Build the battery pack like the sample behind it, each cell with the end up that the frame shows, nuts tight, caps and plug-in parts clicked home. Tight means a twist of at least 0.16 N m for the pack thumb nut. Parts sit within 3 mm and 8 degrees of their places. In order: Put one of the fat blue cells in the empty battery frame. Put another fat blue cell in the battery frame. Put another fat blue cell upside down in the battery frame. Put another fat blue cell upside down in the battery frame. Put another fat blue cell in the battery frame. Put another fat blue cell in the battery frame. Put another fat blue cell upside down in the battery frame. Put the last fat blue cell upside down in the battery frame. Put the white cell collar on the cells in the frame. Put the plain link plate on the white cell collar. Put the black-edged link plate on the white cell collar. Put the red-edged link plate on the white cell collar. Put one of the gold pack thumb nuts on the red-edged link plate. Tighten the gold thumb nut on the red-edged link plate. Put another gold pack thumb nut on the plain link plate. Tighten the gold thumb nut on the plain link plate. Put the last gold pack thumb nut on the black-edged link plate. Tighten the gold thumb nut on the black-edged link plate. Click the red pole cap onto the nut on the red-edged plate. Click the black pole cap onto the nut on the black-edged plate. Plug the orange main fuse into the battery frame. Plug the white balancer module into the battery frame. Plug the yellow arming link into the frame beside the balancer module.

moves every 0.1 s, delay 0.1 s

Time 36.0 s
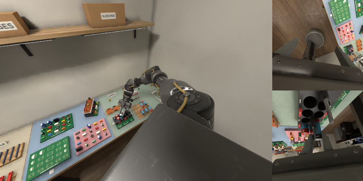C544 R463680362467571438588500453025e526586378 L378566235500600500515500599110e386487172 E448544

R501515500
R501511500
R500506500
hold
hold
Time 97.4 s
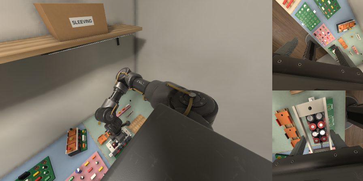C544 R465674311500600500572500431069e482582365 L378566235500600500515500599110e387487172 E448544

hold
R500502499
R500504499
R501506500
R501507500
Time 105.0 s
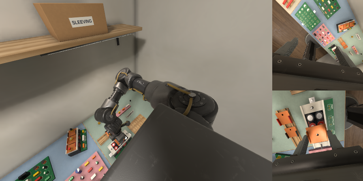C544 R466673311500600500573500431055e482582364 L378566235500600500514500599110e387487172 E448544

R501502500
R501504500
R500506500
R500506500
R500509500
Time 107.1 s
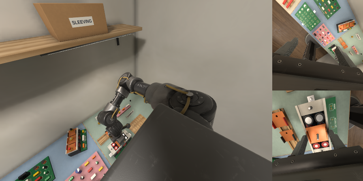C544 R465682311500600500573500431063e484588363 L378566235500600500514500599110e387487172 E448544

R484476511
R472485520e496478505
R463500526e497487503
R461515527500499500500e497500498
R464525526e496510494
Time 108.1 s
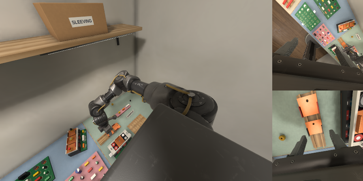C544 R439687329501600500573500432067e479585361 L378566235500600500515500599110e387487172 E448544

R499502501
hold
hold
R500506500
R500511500
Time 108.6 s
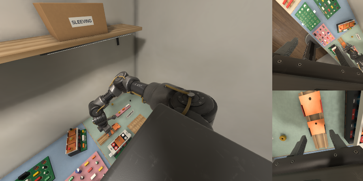C544 R438689330500600500573500432067e478586361 L378566235500600500515500599110e387487172 E448544

R500515500500501500500
R500516500
R501515500
R501511500
R500506500
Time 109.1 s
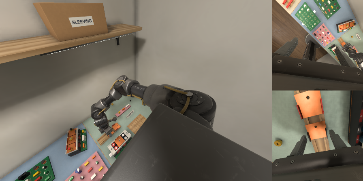C544 R438697331500600500573500431067e479591358 L378566235500600500515500599110e387487172 E448544

hold
hold
R500500500500500500460
R500500500500500500460
R500500500500500500460
R500500500500500500460
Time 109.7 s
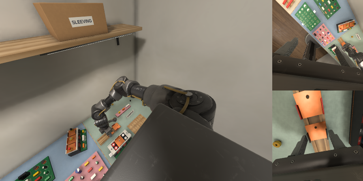C544 R438698330500600500573500431057e479592358 L378566235500600500515500599110e387487172 E448544

R500500500500500500490
R500500500500500500490
R500500500500500500490
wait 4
R500493500
R502485499
R511474496
R522466493
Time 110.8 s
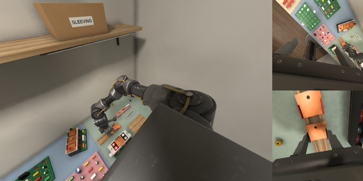C544 R438695330500600500573500431055e479590359 L378566235500600500515500599110e387487172 E448544

R531463491e515476520
R538464489
R543467487
R545471487
R545481487
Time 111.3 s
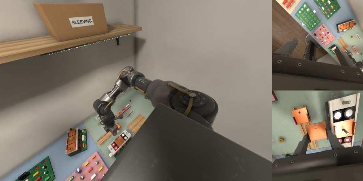C544 R454677325499600500573501431055e487580368 L378566235500600500514500599110e386487172 E448544

R543492487
R533500490
R521503493
R509503497
hold
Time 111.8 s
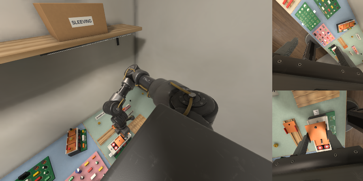C544 R473673320500600500573500431055e494581372 L378566235500600500514500599110e386487172 E448544

hold
hold
R501502499
R501504500
R501506500
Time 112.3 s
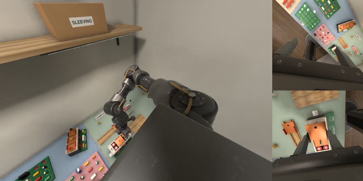C544 R474673319500600500573500431055e495581372 L378566235500600500515500599110e387487172 E448544

R500507500
R500509500
R500511500
R501512500e501506498
R500512500
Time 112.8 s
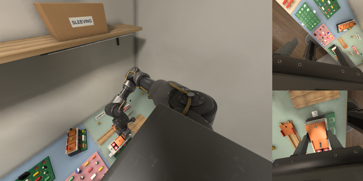C544 R474678319500600500573500431055e496585371 L378566235500600500515500599110e387487172 E448544

R500510500
R500507500
hold
hold
hold
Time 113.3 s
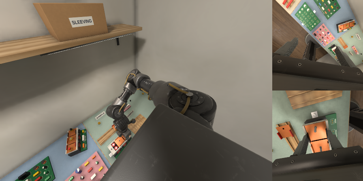C544 R474683319500600500573500431055e496587370 L378566235500600500515500599110e387487172 E448544

R500500500500500500510
R500500500500500500509
hold
hold
R500497500
R500491500
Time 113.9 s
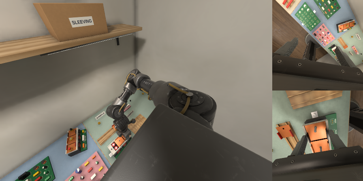C544 R474683319500600500573500431064e497587370 L378566235500600500514500599110e387487172 E448544

R496485503500500500504
R489479510
R480483520
R471493528500499500500
R467507533
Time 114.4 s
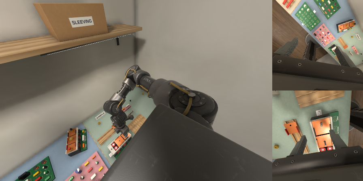C544 R469675324500600500573500431068e496580372 L378566235500600500514500599110e387487172 E448544

R468519532500499500500e497502498
R471526529500499500500e493507495
R474528525
R480524519500499501500
R487516512
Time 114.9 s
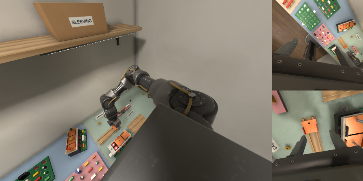C544 R454684340501600500574499433068e494582371 L378566235500600500515500599110e387487172 E448544

R493508507
R498503502
hold
hold
hold
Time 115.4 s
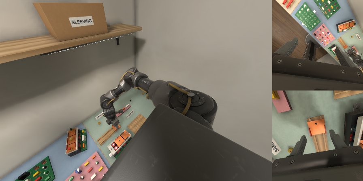C544 R450689343500600500574500433068e493584370 L378566235500600500514500599110e387487172 E448544

R500505500
R500511500500501499500
R500516499500502499500
R500516500500502500500
R501514500
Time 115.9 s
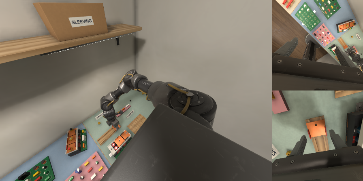C544 R450694343501600500573499432068e492587368 L378566235500600500515500599110e387487172 E448544

R500511500
R500506500
hold
R500500500
R500500500500500500460
R500500500500500500460
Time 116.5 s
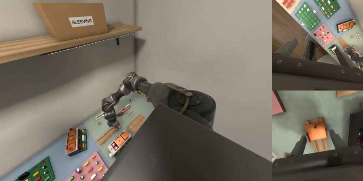C544 R450698343500600500573500431068e492590367 L378566235500600500515500599110e387487172 E448544

R500500500500500500460
R500500500500500500460
R500500500500500500490
R500500500500500500490
R500500500500500500490
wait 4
R500494500
R501487499500498500500
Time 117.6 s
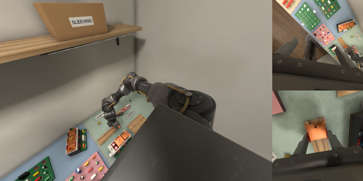C544 R450698343500600500573500431055e492590367 L378566235500600500515500599110e387487172 E448544

R501480494500488500500
R502478489500477500500e494481504
R503481486500468500500e490481502
R503485483500463500500
R504488482500461500500
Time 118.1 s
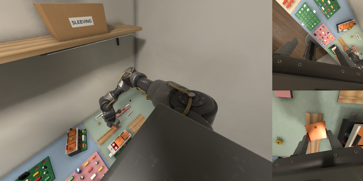C544 R451688338500600500593500462055e490583369 L378566235500600500515500599110e386486172 E448544

R503488482500461500500
R503488482500461500500
R504488482500460500500e486487495
R504487482500460500500e485486494
R504488482500461500500e486487494
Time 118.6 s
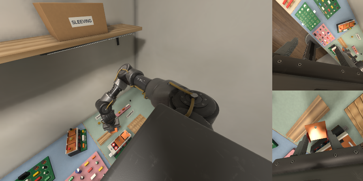C544 R452682329500600500594500533055e484577367 L378566235500600500515500599110e387487172 E448544

R503488482500461500500
R503488482500461500500
R503488482500460499500
R504489482500461499500
R504490482499461500500e485489490
